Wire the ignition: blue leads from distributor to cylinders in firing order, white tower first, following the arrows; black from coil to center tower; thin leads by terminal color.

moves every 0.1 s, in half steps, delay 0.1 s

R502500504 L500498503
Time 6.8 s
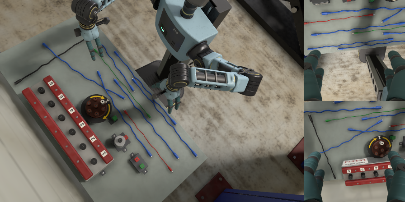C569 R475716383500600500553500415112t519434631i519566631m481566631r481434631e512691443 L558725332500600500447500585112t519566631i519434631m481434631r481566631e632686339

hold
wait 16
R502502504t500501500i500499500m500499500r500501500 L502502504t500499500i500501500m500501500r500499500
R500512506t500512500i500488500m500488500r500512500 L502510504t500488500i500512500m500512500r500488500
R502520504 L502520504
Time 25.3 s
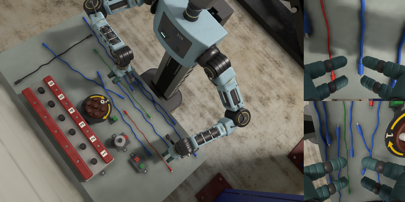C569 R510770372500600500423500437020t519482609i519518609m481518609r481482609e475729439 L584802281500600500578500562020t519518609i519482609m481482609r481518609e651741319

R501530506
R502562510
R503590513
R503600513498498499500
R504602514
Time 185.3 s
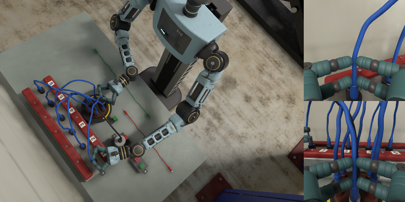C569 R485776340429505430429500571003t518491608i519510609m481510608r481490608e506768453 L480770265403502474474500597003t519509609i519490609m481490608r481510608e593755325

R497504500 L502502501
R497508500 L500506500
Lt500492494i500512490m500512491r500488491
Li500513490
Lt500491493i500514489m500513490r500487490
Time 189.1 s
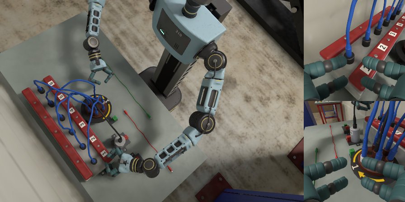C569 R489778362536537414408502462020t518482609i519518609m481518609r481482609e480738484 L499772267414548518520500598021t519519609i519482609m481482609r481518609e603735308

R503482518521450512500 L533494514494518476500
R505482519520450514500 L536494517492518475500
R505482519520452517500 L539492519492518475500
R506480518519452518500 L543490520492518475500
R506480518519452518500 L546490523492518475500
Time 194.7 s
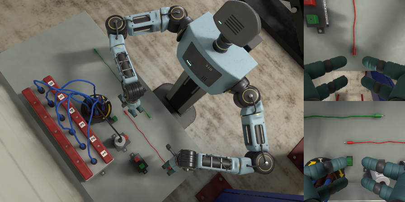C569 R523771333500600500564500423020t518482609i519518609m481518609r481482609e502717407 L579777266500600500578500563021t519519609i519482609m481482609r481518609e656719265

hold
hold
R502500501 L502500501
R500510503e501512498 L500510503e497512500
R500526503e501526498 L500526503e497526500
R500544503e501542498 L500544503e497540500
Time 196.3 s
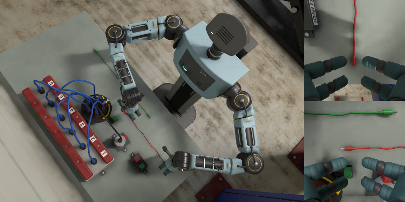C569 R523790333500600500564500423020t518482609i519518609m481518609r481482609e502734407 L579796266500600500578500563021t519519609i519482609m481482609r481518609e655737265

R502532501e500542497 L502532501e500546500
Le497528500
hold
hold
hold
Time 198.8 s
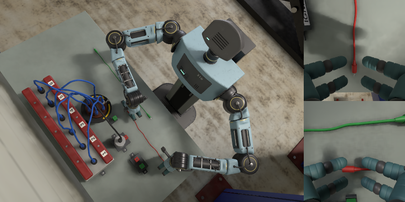C569 R528810338500600500554500416020t518482609i519518609m481518609r481482609e502748410 L579803266500600500578500563021t519519609i519482609m481482609r481518609e656745265

R508482494500552500500
R507486495500552500500
R508488494500554500500
R506488492500554500500
R505490494500554500500
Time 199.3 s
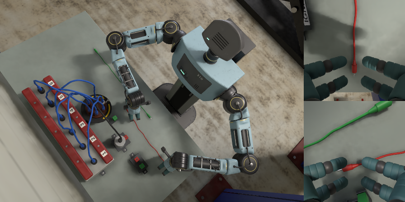C569 R529807337500600500521500402020t518482609i519518609m481518609r481482609e503748409 L579802266500600500578500563021t519519609i519482609m481482609r481518609e656745265

R505492494500554500500
R504492495500554500500
R504492493497552500500
R502492494497552500500e501498493
R502494494500552500500
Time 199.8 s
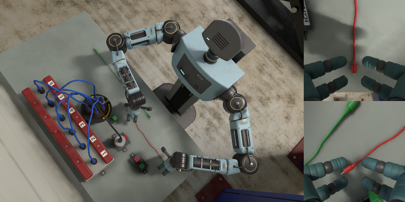C569 R530805335500600500485500401020t518482609i519518609m481518609r481482609e503749407 L579803266500600500578500563021t519519609i519482609m481482609r481518609e656745265

R502494494500554500500
R502494494500554500500
R501494496500554500500
R500494494500552500500
R500496494500552500500
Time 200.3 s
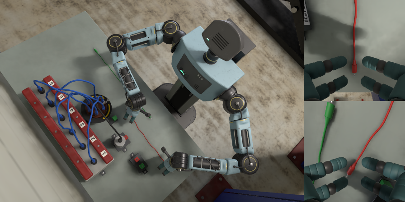C569 R530804334500600500451500413020t518482609i519518609m481518609r481482609e504749405 L579803266500600500578500563021t519519609i519482609m481482609r481518609e656745265

R498496496499552502500
R498496496499554502500
R497496497500554500500
R497496497500550500500
R498496499500536500500
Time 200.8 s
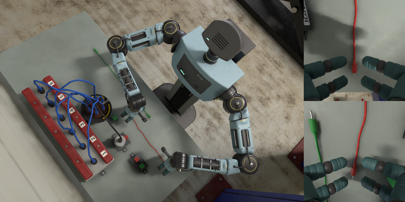C569 R529803332500600500423500436020t518482609i519518609m481518609r481482609e504751404 L579802266500600500578500563021t519519609i519482609m481482609r481518609e656745265

hold
hold
R500500503500504500500
hold
hold
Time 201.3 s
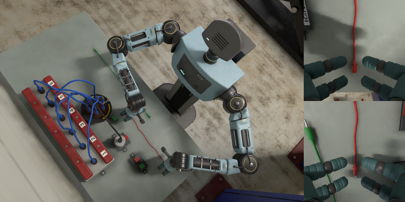C569 R529803332500600501416500446020t518482609i519518609m481518609r481482609e504751404 L579803266500600500578500563021t519519609i519482609m481482609r481518609e656745265

hold
R499522502497498500500 L500526503
R496544502497496500500e503510503 L499552504
R496562502 L499568504
R497564503 L500568503
R500556503 L500556503
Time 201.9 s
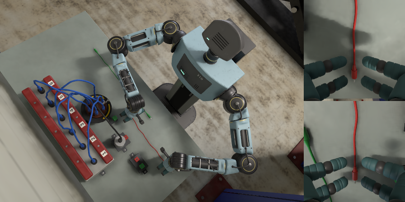C569 R529808332500600500416500445020t518482609i519518609m481518609r481482609e505753405 L579809266500600500578500563021t519519609i519482609m481482609r481518609e655747265

R503542503 L502542501
R500524503 L502524501
hold
R500506503 Lt500500501
Lt500500501i500500501r500500501
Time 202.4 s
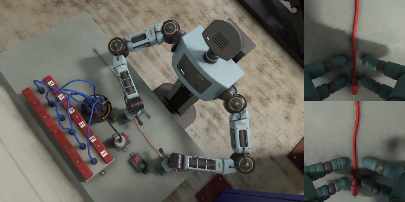C569 R529816332500600499416500445019t518483609i519518609m481518609r481482609e506755405 L579816266500600500578500563020t519518608i519482608m481482608r481518608e654749265

Rt500499501
Lm500499501
Rt500504501i500495501m500496501r500504501 Lt500496501i500504501m500504501r500496501
R500508503 L500508503
Rt500504501m500496501r500504501 Lt500496501i500504501m500504501r500496501
R499506502t500505500i500495500m500495500r500504500 Lt500496501i500504501m500504501r500496501
R499504502i500495501m500496501r500504501 L500506500t500496501i500504501m500504501r500496501
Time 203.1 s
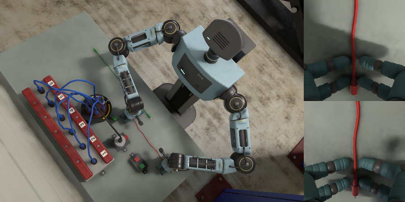C569 R529816332500600499416499445011t518487609i519514609m481514609r481486608e506756405 L579816266499600500578500563012t519514608i519486608m481486608r481514608e654749266

Rt500504501m500496501r500504501 L500504500t500496501i500504501m500504501r500496501
R500502500t500504501i500496501m500496501r500504501 Lt500496501i500504501m500504501r500496501
Rt500504501i500496501m500501501r500499501 Lt500496501i500504501m500499501r500501501
Rt500505500i500495500 Lt500496501i500504501
Rt500505500i500495500 Lt500495500i500505500
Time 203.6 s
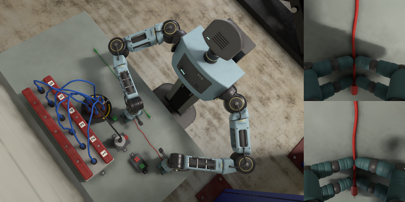C569 R529816332500600499416499445000t518493609i519508609m481510609r481490609e506756405 L579816266500600500578500563000t519508609i519491609m481490609r481510609e654749265

Rt500503497i500494496m500494496r500506496 Lt500497500i500503500
R502498501t500510491i500484485m500482486r500518486 L502500501t500493494i500511491m500512492r500488492
R500488503t500516482i500476472m500476474r500524474 L500490500t500487487i500520479m500521480r500479480
R502474501t500517481i500476469m500476472r500524472 L502478501t500483481i500525469m500525471r500475471
R500462503t500516484i500477471m500478475r500522475 L500462503t500484484i500523473m500522475r500478475
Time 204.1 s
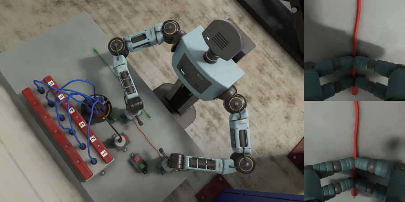C569 R529816332500600499416500445000t519495607i519506608m481507607r481493607e506756405 L579816266500600500578500563000t519505608i519494608m481492607r481508607e655749265

R502456504t500514487i500479476m500480479r500520479 L502454504t500487488i500519479m500519481r500481481
R500456503t500512490i500482481m500483483r500517483 L500454503t500490492i500516485m500516486r500484486
R500466503t500509493i500485486m500486488r500514488 L500466503t500492494i500513489m500513490r500487490
Rt500507495i500487489m500489491r500511491 Lt500493495i500512490m500511491r500489491
hold
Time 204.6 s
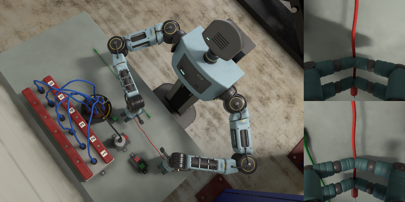C569 R529808332500600499417499445000t519495607i519506608m481507607r481493607e505753405 L579808266500600500578500563000t519504607i519494608m481493607r481507607e655747265

Rt500508494 L502496501
Rm500488491 Lt500492494
hold
hold
Rr500512490
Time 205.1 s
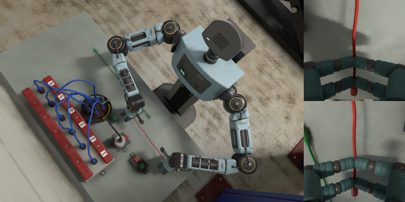C569 R529807332500600500416500445000t519495608i519506609m481507608r481493608e505752405 L579807266500600500578500563000t519504607i519494608m481493607r481507607e655747265

hold
R500498503498500499500 L499498502
R497496503493502496500 L492492504503498503500e491494498
R496492505488504493500 L479484506508492506500
R492488506478508486500 L463472510514484512500
R489484507467512480500 L449462514518478515500
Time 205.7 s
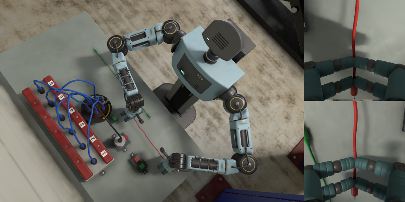C569 R528807332501600497416500446000t519495608i519506609m481507608r481493608e504753407 L578807266499600501577500564000t519504607i519494608m481493607r481507607e655746265

R487482510461514478500 L437454515522476521500
R487478510458514475500 L433448517522476524500
R485476511455514476500 L432446516522476526500
R484476510454514477500t500509493i500485487m500486489r500513489 L432446516524474528500t500490492i500515486m500514488r500486488
R484476510454514477500t500511491i500483484m500484486r500516486 L433446514522476529500t500489490i500517483m500516485r500484485
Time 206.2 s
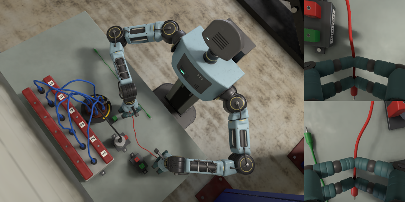C569 R526803333514595472412500453000t519495608i519506609m481507608r481493608e503754423 L566798269485598514566500575000t519504607i519494608m481493607r481507607e651746264

R484476510454514477500t500512489i500481481m500482483r500518483 L432446513522476529500t500487489i500519480m500518482r500482482
R485476511454514480500t500514487i500479477m500480479r500520479e516490589 L432446513521476531500t500486486i500521476m500520478r500480478
R485474511454512480500t500515485i500478474m500478476r500521476 L432446513521476531500t500485484i500522473m500522475r500478475
R484474513453514481500t500516483i500477470m500477472r500523472 L434446510520476532500t500484484i500523472m500522474r500478474
R485474511453512481500 L438448508519476534500
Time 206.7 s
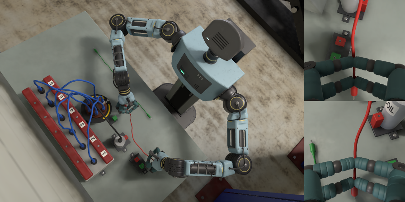C569 R523798334523579443408500462000t519495608i519505609m481507608r481493608e506754441 L552788271464590524553499585000t519504607i519495608m481493607r481507607e648747264

R484474510452514483500 L448456506516476534500e507502501
R485472508452514483500 L459466505516476534500
R486470507450516484500 L472474502516476534500
R486468504452518486500 L479480500514476536500
R490468499451520487500 L483486499513476534500
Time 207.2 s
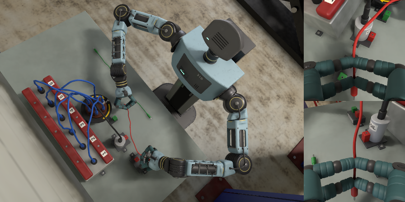C569 R521792335525554420405500470000t519496607i519505608m481507608r481493608e511751455 L541780273441577526539499592000t519504607i519495608m481493607r481507607e649748264

R491468495452522489500 L486490498510476535500
R496466486454524490500 L490492499510476535500t500485486i500522474m500521476r500479476
R501466477457528492500 L493494499510474535500t500485485m500522475r500478475
R510464464460534495500 L493494499507474535500t500485486m500521476r500479476
R517462452464538496500 L494496498507474535500t500487489i500520479m500519481r500481481
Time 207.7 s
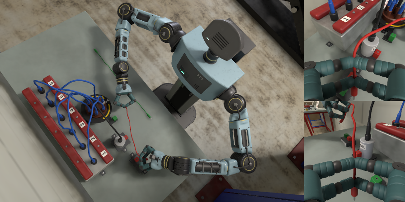C569 R519785333516524404401501484000t519496607i519505608m481507608r481493608e516756460 L537777272422559520523499597000t519504607i519495608m481493607r481507607e657750266

R523462441470544498500 L496498499504474535500t500489491i500517484m500516485r500484485
R522466433474546499500e475540424 L496500499504474535500t500492494i500514488m500513489r500487489
R519476430483550501500e483556408 L496500502503474537500i500513489m500512490r500488490
R515486426487550503500 L495502503502476535500t500492494m500512491r500488491
R512492421493552502500 L495504506500476537500t500491493i500514487m500513489r500487489
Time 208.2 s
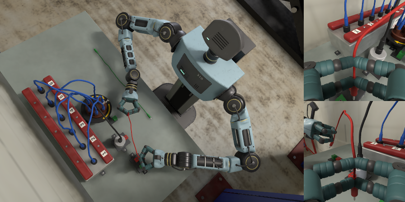C569 R521778321488503401401501512000t519496607i519505608m481507608r481493608e514764450 L535777271408539505505499600000t519504608i519494609m481493607r481507607e663752268

R507500417494552500500 L493506505500476537500
R502508413497552500500 L494512500499476538500t500489491i500517484m500516486r500484486
R497516414497550500500 L495518496498476537500t500488489i500519481m500518483r500482483
R495528422500544500500 L495530493496478536500t500486487i500521477m500520479r500480479
R493536437500534500500 L495536493494480532500t500485485i500522474m500521476r500479476
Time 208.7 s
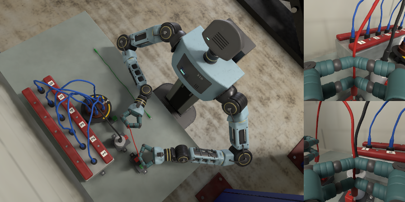C569 R521778305455499411411501545000t519496607i519505608m481507608r481493608e518780425 L533778271401515492491498600000t519504608i519494609m481493608r481507608e664771278

R495530459 L495530496496486523500t500484483i500523470m500523472r500477472
L497518500497492513500
Lt500485485i500522473m500522475r500478475
R497500500500502500500t500514487i500479476m500479478r500521478 Lt500487488i500520478m500519480r500481480
R499498502t500512489i500481480m500482482r500518482 Lt500489491i500517483m500517484r500484484
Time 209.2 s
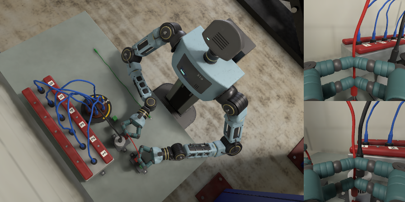C569 R520784296442500418418501558000t519496607i519505608m481507608r481493608e525785413 L533782270401500483483498599000t519504607i519494608m481493608r481507608e662786291

Rt500510492i500484485m500485486r500515486 Lt500491494i500514488m500513489r500487489
Rt500508495i500487489m500488490r500512490 Lt500492494i500513489m500512490r500488490
R502502501t500508494 L502500501
R499510502i500486488 L502510501498500499500i500514488
R499520502502500501500 L503520500497500500500
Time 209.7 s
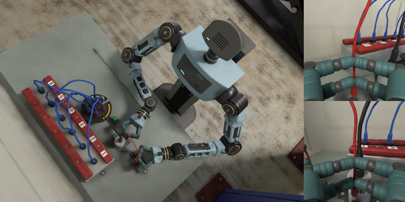C569 R519784296442500419419501558000t519495608i519506609m481507608r481493608e525785413 L533782270401500483483498599000t519504608i519494609m481493608r481507608e662786292

R499524502e498500499 L502524501
R499524502 L502524501
R500520503 L502520501
R502518504 L503518503
R503518505 L507516504
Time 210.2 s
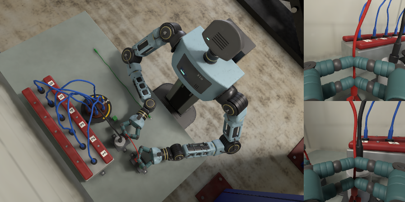C569 R519788296442500419419500558000t519495608i519506609m481507608r481493608e525786413 L533787270401500483483499599000t519504608i519494609m481493608r481507608e662787293

R505518507 L507518504
R503522505 L506522502
R502526504t500510491i500484484m500485486r500515486 L503528500t500490491i500516484m500515486r500485486
R497530500t500512490i500482481m500482483r500518483 L498532499t500488490i500518481m500518483r500483483
R497530497t500513488i500480478m500480480r500520480 L497534497t500487488i500520478m500520479r500481480
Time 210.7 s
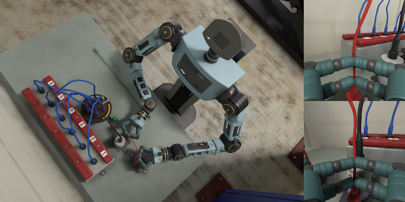C569 R520791297442499419419500558000t519495608i519506609m481507608r481493608e526786414 L534789270401499483483499599000t519504608i519494609m481493609r481507608e663788295

R495536496t500515486i500478474m500479476r500521476 L497540497t500485486i500522475m500521476r500479477
R495540496t500516484i500477471m500477473r500523473 L497544495t500484484i500523471m500523472r500477473
R493538496t500516483i500476469m500477471r500523471 L495542493t500484483i500524470m500524470r500477472
R494528495 L495540493
R494520495 L495528493
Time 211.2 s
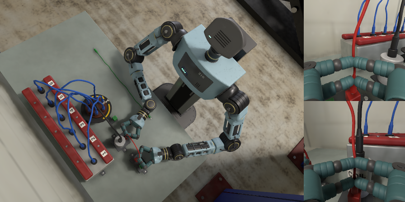C569 R520792297442498419418500558000t519496607i519505609m481507609r481493609e527787413 L534791271401498483483500599000t519503607i519494609m481492609r481507608e662788295

R495510496 L495510496r500477471
R497502497 L497500497
R498496499 L497494497
R497494500
R497496500
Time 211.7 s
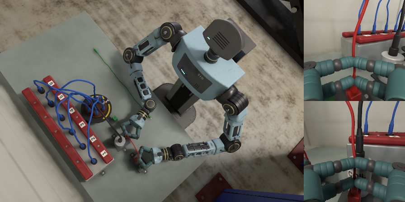C569 R520792297442500418418500558000t519496607i519505609m481507609r481493609e527787414 L534791270401500483483499599000t519503607i519494609m481493609r481507608e663788295

R497500500 L497500500
R497504500 L497504500
R497506500 L497506500
L497506500498500499500
hold
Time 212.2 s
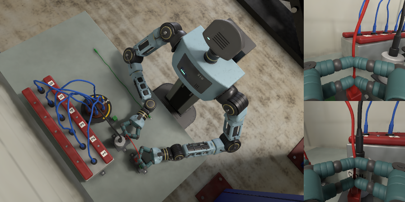C569 R520792297442500418418500558000t519496607i519505609m481507609r481493609e527787414 L534791270401499483483499599000t519503607i519494609m481493609r481507608e663788295

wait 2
Rt500514486i500479474m500479475r500521475 Lt500487487i500521475m500521475r500479476
Rt500503495i500491489m500490489r500510489 Lt500498495i500509489m500510488r500490489
Rt500490500i500507498m500505498r500495498 Lt500510500i500493498m500495498r500506498
Rt500487502i500513500m500511501r500489501 Lt500514502i500488500m500489500r500511500
Rt500486503i500514501m500513502r500488502 Lt500515503i500486501m500488501r500513501
Rt500492502i500513502r500489503 Lt500509503m500488503r500510503
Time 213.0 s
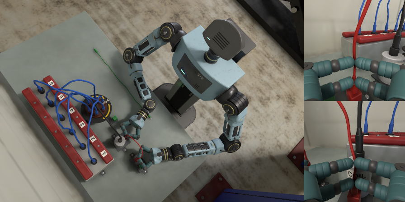C569 R519793297442500419419500558005t519489607i519509607m481510607r481490607e527787414 L534791270401500483483499599004t519511607i519490607m481490606r481510607e663788295

R502500501t500498500i500509501m500504501r500496501 Lt500503501i500496501m500495501r500504501
Ri500507501 Lt500499500m500499501
R505498507t500501500i500503501m500499500r500501500 L505498504m500502500r500499500
R508498515500496500500i500498500 L512498505500500497500i500501500
R517496527500486500500i500496500e480486533 L519498511501504490500
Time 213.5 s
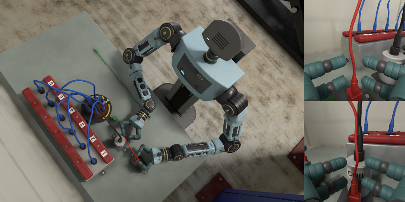C569 R519793297442500419419500558025t519482609i519523609m481519609r481481609e527787414 L534792270401500483483499599021t519519609i519481609m481481609r481519609e663788295

R525492539500472500500i500496500 L530498520503508481500
R527486546501460498500i500497500 L531498529503512474500
R527486546501452498500 L529498534504516470500e530416424
R522484542504448498500 L522498539504518467500
R519484537506446500500 L517498543503520466500
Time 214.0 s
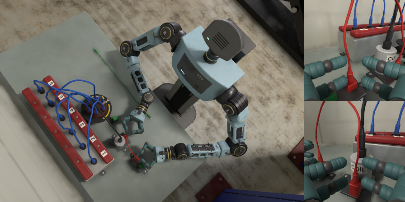C569 R524792303457501410410500543020t519482609i519518609m481518609r481482609e521783424 L538792274401512488488500599020t519518609i519482609m481482609r481518609e669780288

R517482533507446498500 L514498543501522467500
R517482530508446499500 L510498545501522467500
R514480530510446498500 L508498546499522467500
R513478532511446499500 L507498548499522467500
R509478536513446500500 L504498551499524467500
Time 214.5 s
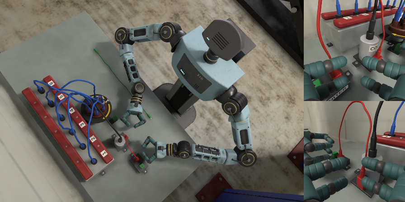C569 R528789309491505401400500509020t519482609i519518609m481518609r481482609e513772436 L540792282406533502502500600020t519518609i519482609m481482609r481518609e668763274

R505480541516448503500 L503498552497524469500
R500482550519448503500 L502498554496524468500
R494484560522450505500 L502498557496524468500
R484486575525452508500 L504498558494524469500
R475488589528454510500 L504498558493524468500
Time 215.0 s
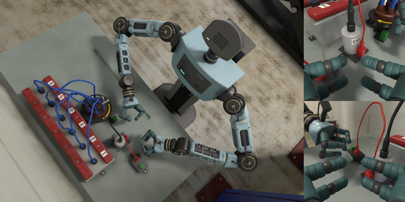C569 R530785317525516405403500474020t519482609i519518609m481518609r481482609e511763445 L541792292416552514516500599020t519518609i519482609m481482609r481518609e662755269

R464490605531458513500 L505498559492524469500
R455494619533464517500 L506498558492524469500
R448498631536470520500 L506500558490524468500e441494490
R441502636537478521500 L508500556489522470500
R436504639539484522500 L508502556487522468500
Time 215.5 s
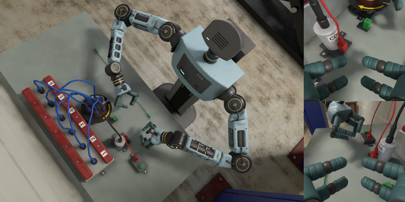C569 R523784337546537419413499450020t519482609i519518609m481518609r481482609e511751456 L542792304432569523532500595020t519518609i519482609m481482609r481518609e652754267

R433508639539490525500 L511502556487520468500
R433510639539496525500 L511504556486520470500
R431512638539498525500 L513504556486520470500
R431512635541502526500 L513504556485520472500
R429514634541502526500 L512506554485520472500
